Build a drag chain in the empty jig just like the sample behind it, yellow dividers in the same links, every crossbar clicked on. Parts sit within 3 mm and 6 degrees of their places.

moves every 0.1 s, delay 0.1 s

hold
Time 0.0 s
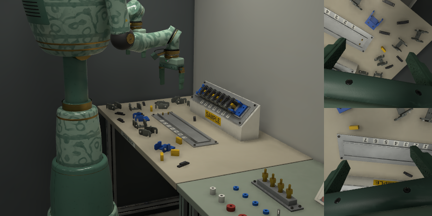C516 R511625756499600500433500574110e464563702 L469602821500600499433501574110e403558794

Le498500505
Le495500513
L499500500e494499517
Le496499511
hold
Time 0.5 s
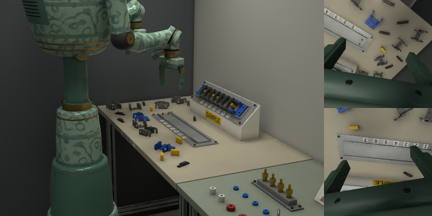C516 R511625756499600499433500574110e464563702 L469602821500600500433500574110e401558799

hold
hold
B499499497
B497496486
B493491470
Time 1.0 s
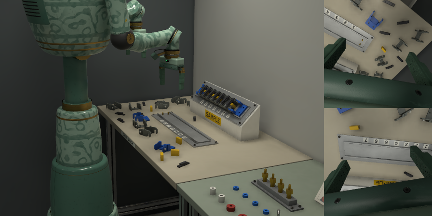C516 R511625754500600499434500575110e463563701 L470602820500600499434501575110e402558798

B489487453
B486483441
B484481434
B484481434
B485483440
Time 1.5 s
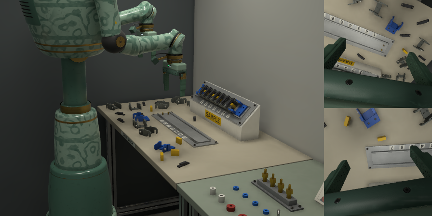C516 R513625721499600500451500587110e455563679 L486602793500600500451500587110e415558788

B488486451
B492490467
B496495485
hold
hold
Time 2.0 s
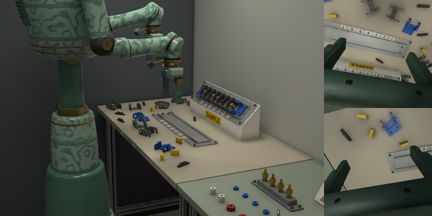C516 R511625705499600500460500592110e449563670 L492602780500600500460500592110e420558781

hold
hold
hold
hold
hold
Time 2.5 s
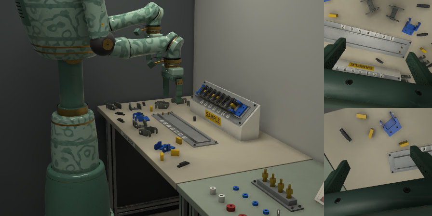C516 R511625706499600500460500591110e449563670 L492602780500600499460500592110e420558781

hold
R505496493500495500497 L500498516500508500497
R510492484500490500493 L500495530500516500493
R512488481500488500500 L501492536500519500500
R512485482500488500497 L501490536500519500497
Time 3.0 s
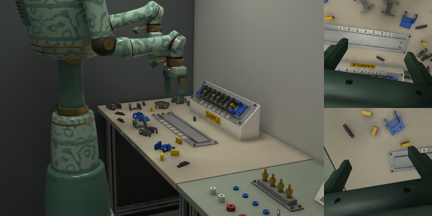C516 R514622701499600500450500586103e451563666 L492600790500600499477501597103e420557789

R511482483500488500500 L501488535500519500500
R511479483500488500496 L501486533500519500496
R510476484500488500500 L501485531500519500500
R510474485500488500497 L501483530500519500497
R509472485500488500500 L500481529501519501500
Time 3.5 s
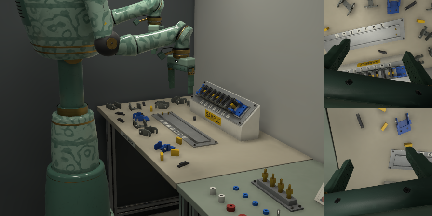C516 R520611692500600500432500573093e455562662 L492593807500600499512501599093e422553801

R509469486500488500497 L501480528501519501497
R508467487499488500500 L501479526500519500500
R507466488499488500496 L500478524500518500496
R506467490500489500500 L500478521500517500500
R506468492500490500500e515496498 L500479518500516500500e502486523
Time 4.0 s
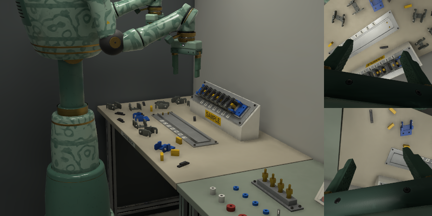C516 R524594686500600500417500556086e459561664 L492582820500600499545500590086e424547810

R507465493500490500497e531486456 L500478517500516500497e500480530
R507461492500489500500e543472428 L500475516500517500500e500476533
R505458490500488501496e547458425 L500472515500518501496e500473533
R503456491500488501500e546450436 L500471513500519501500e500471531
R501454494500488501497e541444449 L499471512500519500497e500470529
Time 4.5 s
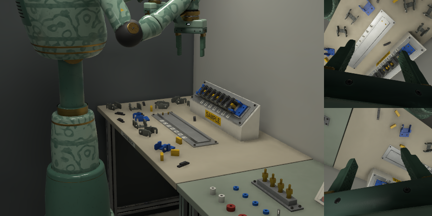C516 R528573682501600499407501538079e479545635 L493568829500600500571500571079e424535826

R500452497501488501500e536442460 L499470510500519500500e500468526
R499462498501491502500e525453473 L499476507499514500500e500474519
R499481498 L499487502499507500500
hold
hold
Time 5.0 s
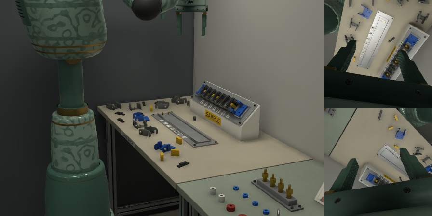C516 R528559680500600500403500526076e490527624 L493558831500600500584500555076e423525834

R500499500
hold
R499500500 L499501501
R499503500e502498496 L499503500e500500503
R500506500e504495493 L499506499e499499506
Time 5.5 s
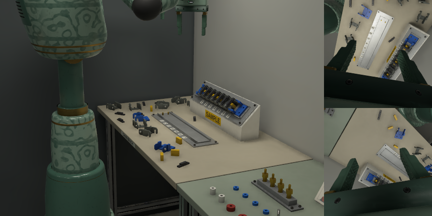C516 R528559681500600500403500526076e490527623 L493559831500600500584500555076e423525835

R500509500e504496492 L500509500e499501507
R500512500e503500493 L500512500500500500500e499504506
R499516500e503505493 L499517500e499509505
R500519500e503508494 L499519500e499512505
R500522499e502511495 L499522500e499515504
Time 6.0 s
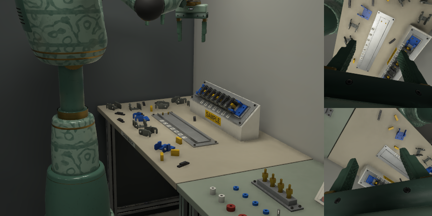C516 R528567681500600500404500526076e492528620 L493567831500600500584500555076e422528838

R500524500e501514496 L499524500e499517503
R500525500e501515496 L499525500e499518502
R499523500e501515497 L500523500e500517502
R499519500e501514497 L500519500e500516503
R499519500e501515498 L499519500e500517502
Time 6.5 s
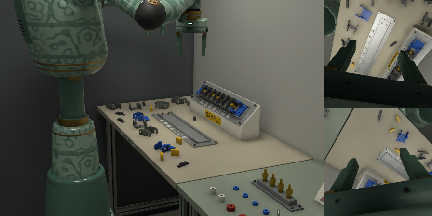C516 R528579681500600500404500526076e493535618 L493579831500600500584500555076e422537839

R500519500e501516498 L499519500e500517502
R500520500e501516498 L499520500e500517502
R500519500e501516498 L500520500e501517502
R500520500e501517498 L500520500e501517502
R499520500e501517498 L499520500e501518502
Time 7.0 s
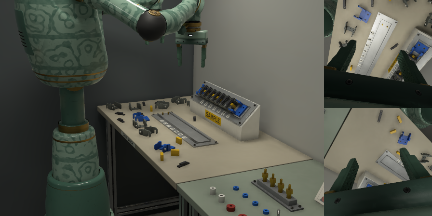C516 R528590681500600500403500526076e494544618 L493590832500600500584500555076e422546840

R499521499e501518498 L499521500e500519502
R499520499e501518498 L500521500e501519502
R500522500e501519499 L500522500e501519502
R500522501e501519499 L499521499e501519502
R500522500e501519499 L499522499e500520501
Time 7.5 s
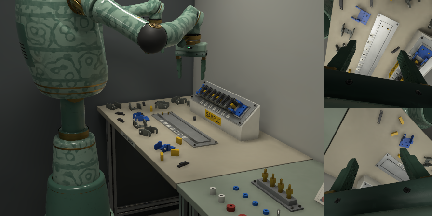C516 R528601681499600500404500526076e495554617 L493601831500600500584500555076e421556841

R499520500e501518499 L499520500e501519502
R499521500e501518499 L499521501500500501500e501519502
R500521500e501518499 L500521500e501519502
R500520500e501518499 L500521500e501519502
R500520500e501518499 L500520500e500519503
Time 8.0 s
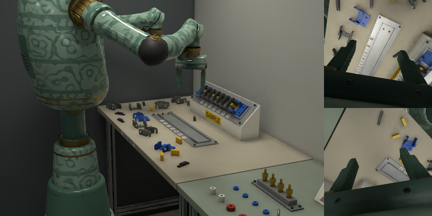C516 R528612681500600500404500526076e495563616 L493613831500600500584500555076e422566842

R499522500e501519499 L499522500e500520503
R499521500e501519499 L499522500e500520503
R500520500e502519499 L500520500e500520503
R500521500e502520499 L500521500e500520503
R500523499e502520499 L500522500e500521503
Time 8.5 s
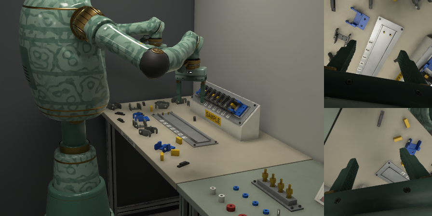C516 R528624681500600500404500526076e496573616 L493624831500600500584500555076e422577844

R500523499e502520499 L500522500e500521503
R500523500e502521499 L499524500e500521503
R499522500e502521499 L499524500e500521503
R499521500e502520499 L500521500e500521503
R500522500e502519499 L500521499e501520503
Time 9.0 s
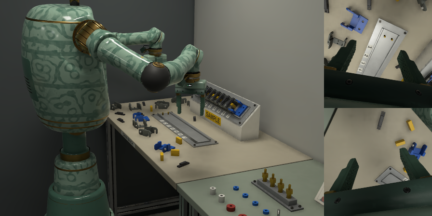C516 R528636680500600500404500526076e497584615 L493636832500600500584500555076e422588845

R500521500e503518499 L499520499e500519503
R500521500e502518499 L499520500e500519504
R499521500e502519499 L499521500e501519504
R499521500e502519499 L500522500e501519504
R500521500e503519499 L500521500e501519504
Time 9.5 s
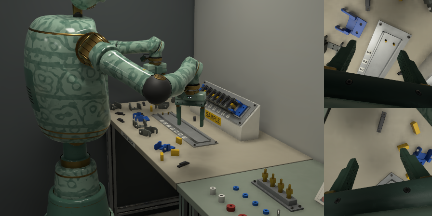C516 R528647681500600500404500526076e498594615 L493647831500600500584500554076e422598847

R500521500e503518499 L500520500e501519504
R499519500e503517499 L499519500e501518505
R499516500e503517498 L499516500e501517505
R500513500e503515499 L499513500e501514505
R500509500e502509499 L500510500e501509504
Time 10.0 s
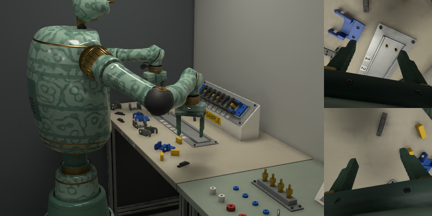C516 R528656681500600500404500526076e500603614 L493657831500600500584500554076e423607850

R499505499e501504499 L500506500e500503502
R499503499
hold
hold
R500500500
L499500500
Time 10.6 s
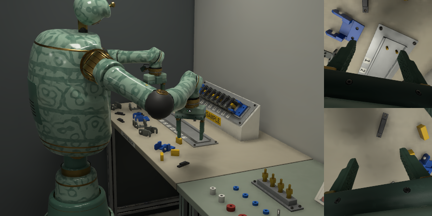C516 R528658680499600500404499526076e500604614 L493658831500600500584500554076e423608850

R499500500
R496501505500501499500 L496501503500501500500
R491503512500504499500 L492503507499503500500
R483506524500508500500 L483507516499507500500
R474509537500513500500 L474511525499510500500
R467510545500516500500 L469513530499511500500
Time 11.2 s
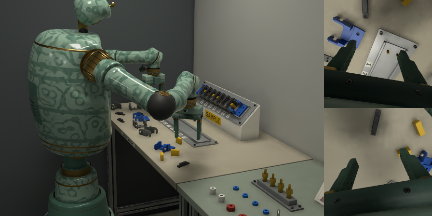C516 R523660687500600500406500534076e504608620 L488660836500600500588500548076e415608852

R464511549500517500500 L469513530500512500500
R465513548501517500500 L475510523500510500500
R467514545501516500500 L484507515500506500500
R475514535501512501500 L492503508500503500500
R484512523501508501500
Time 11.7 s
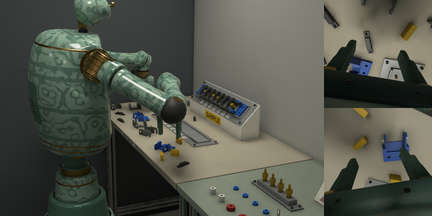C516 R505666711501600500420501560076e513618641 L476665848500600500594500534076e403607854

R491508511
R497503503500502500500
hold
hold
R500510499
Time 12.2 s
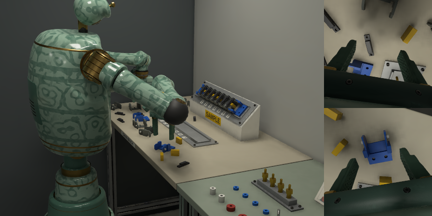C516 R502669716500600500424501564076e513619645 L475665848500600500594500533076e403607854

R501521498501500500500e489517495
R501524499
R501520500
R500514500500500500500
R499510500500500500460
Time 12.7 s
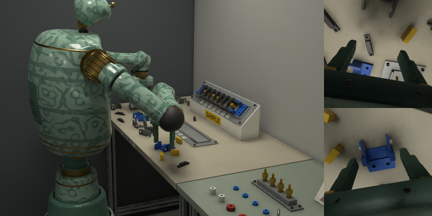C516 R503679716500600500424500564076e509626643 L475665848500600500594500533076e403607854

R499505499500500500460
R500502499500500500460
R500500500500500500490
R500497500500500500490
R500483500500500500490
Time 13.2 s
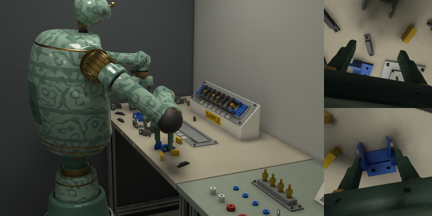C516 R502680715500600500424500564057e509627643 L475665848500600500594500533076e403607854

R500467500
R501461506500498500500
R504464515500495500500
R510474531500490500500
R515483545500486500500e513496547
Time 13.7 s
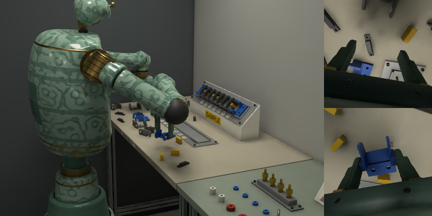C516 R504665720500600501420500561057e516617651 L475665848500600500594500533076e403607854

R518492554500484500500e508503554
R519496557500483500500e502505556
R520498558500482499500e497505557
R519499558501481499500
R519500558501481499500
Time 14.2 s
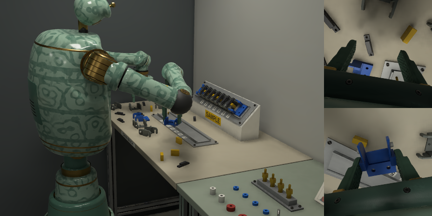C516 R514662748499600499406500534057e517618681 L475665848500600500594500533076e403607854

R520499558501482499500
R519499555501483498500
R517500551502484498500
R512500537502488498500
R508500523501493499500
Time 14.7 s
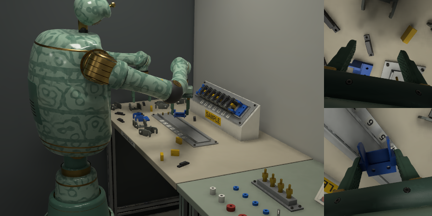C516 R523662777499600499400499503057e508614708 L475665849500600500594500533076e403607854

R504500510501497499500
hold
hold
hold
hold
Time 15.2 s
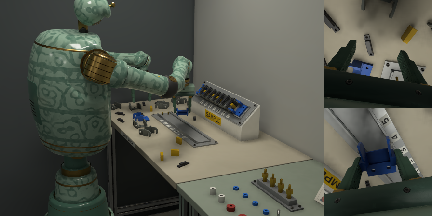C516 R524662781500600500400500499057e506613711 L475665848500600500594500533076e403607854

B501500504
B504499515
B508497531
B512496547
B515495560
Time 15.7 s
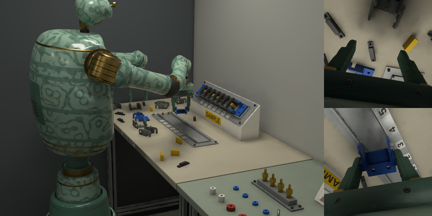C516 R522662790500600500400500491057e510613719 L467665854500600500591500541076e395607854

B517495568
B517495570
B517495568
B516495562
B513496552
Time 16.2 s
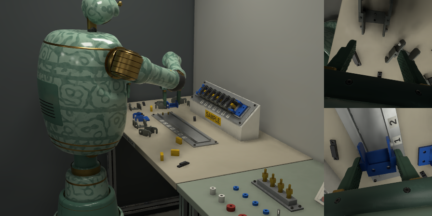C516 R510662817500600500406500467057e515613745 L442665865500600500579500561076e372607848

B509497537
B505498520
hold
hold
hold
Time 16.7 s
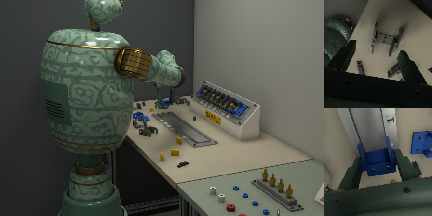C516 R505662824500600500408500460057e516613753 L434665867500600500574500567076e365607845

hold
R504510501 L506507505
R508520501501501501500 L511514509
R507522501 L509518506
R503518501 L503517502
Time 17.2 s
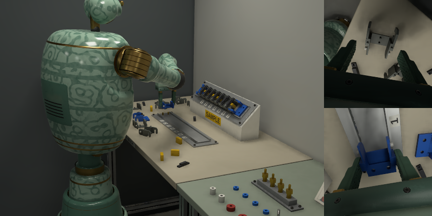C516 R508668824499600501408499461057e515616752 L437671870500600499574501567076e369611845

R500514500 L500517500
R499512499 L499517499
R500510499 L500514499
R500508500 L500509499
R499507500 L500504500
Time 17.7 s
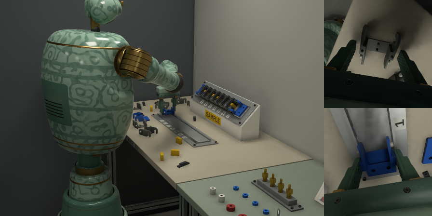C516 R508675824499600501408500461057e513618752 L437678870500600500574500567076e370614844

R500509499 L500502500501500500460
R501508499 L500500500500500500460
R501506499 L500499499500500500460
R500504499 L500499499500499500490
L500500499500500500490
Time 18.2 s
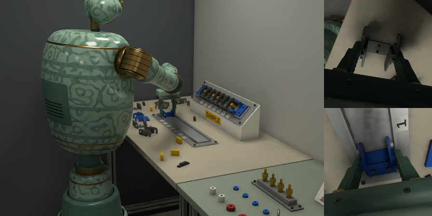C516 R507678825499600501408500461057e512619752 L437679870500600500574500567057e370614844

L500500500500500500490
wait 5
L500499500
hold
hold
R500501499500500500510 L500499499
R500500499500500500512
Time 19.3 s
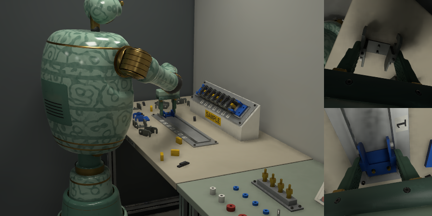C516 R507678824500600501408500461062e512619752 L437679870500600500574500567057e370614844

hold
R500496499 L500496500
R500482499 L500482500
R499468498 L501467499
R494471494 L506465495500501500500
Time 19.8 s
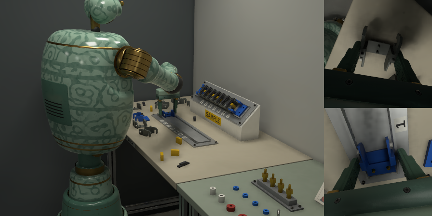C516 R508673824500600501408500461069e514617752 L437674870500600500574500567057e369611845

R487484487500501500500 L514472488500502500500
R476494475 L529482478500504500500
R464497464499502500507 L542489469500506500500
R456499455499503500500 L551494462500507501500
R453501453499503500500 L554497459500507500500
